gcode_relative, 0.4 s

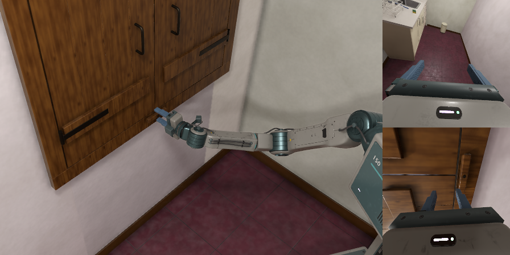R 674 -702 879, 53 -84 -11, -15 3 -99, 48. L 414 610 1389, 84 32 -43, 44 -87 21, 110. Camera 953 559 2143, -22 -66 -72, -96 26 5

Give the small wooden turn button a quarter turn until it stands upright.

T1 G91 G1 X-12.9 Y-27.6 Z-39.2 A-0.7 B-5.9 C-0.7 S48.2
T2 G91 G1 X-0.1 Y-1.2 Z0.0
